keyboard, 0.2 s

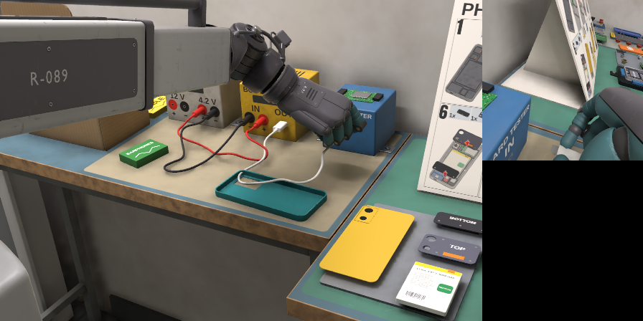R 132 452 927, 30 89 34, 82 -5 -57, 0, tips 18 36 104, 19 58 104, 7 33 70, -8 29 64, -17 31 57. Base. Camera 505, -4 46 89, 100 8 0

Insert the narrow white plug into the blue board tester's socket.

> a5 f20 w4 q3 thumb 1 4 -2 index 1 -4 -2
